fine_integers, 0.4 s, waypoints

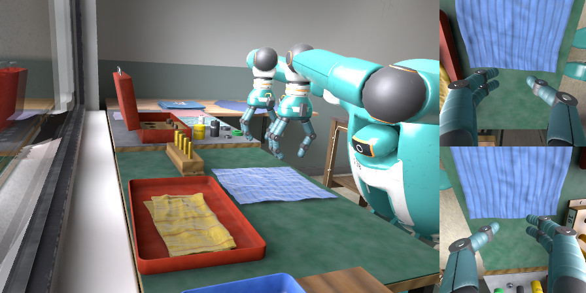R 381 -234 126, 1 0 -100, 100 -6 1, 46, tips 0 -32 146, 12 30 147, -12 31 147. L 395 -22 129, 0 -1 -100, -100 6 0, 47, tips 0 33 145, 12 -31 146, -12 -31 146. Base. Camera 865 696 349, -35 -90 -25, -94 34 6
38106,-23424,12592,22834,21468,84,4551,0,-3210,14561,1151,3049,14668,-1152,3053,14688,39479,-2200,12934,21495,-22782,158,4675,0,3270,14517,1152,-3128,14641,-1152,-3103,14636,0,0,0

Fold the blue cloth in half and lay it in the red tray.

37925,-23786,5791,23149,21175,111,5369,0,-3583,14555,1151,3475,14659,-1152,3479,14679,39415,-2439,5881,21301,-23117,171,5399,0,3607,14513,1152,-3490,14633,-1151,-3524,14626,1,0,0
